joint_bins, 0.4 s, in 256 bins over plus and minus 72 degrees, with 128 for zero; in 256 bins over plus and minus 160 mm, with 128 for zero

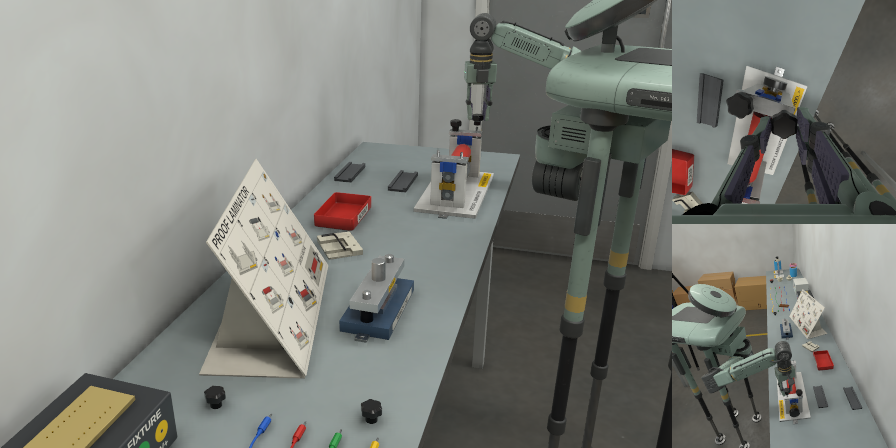R joints 89 112 -62 101 119 -111 -105, 582 -226 208, 0 0 -100, -79 -61 0, 32. Torso joints 561. Base. Camera -362 1529 735, 59 -69 -41, -77 -64 -3

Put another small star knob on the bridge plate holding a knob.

128 127 128 130 127 129 129 52 128 128 128 128
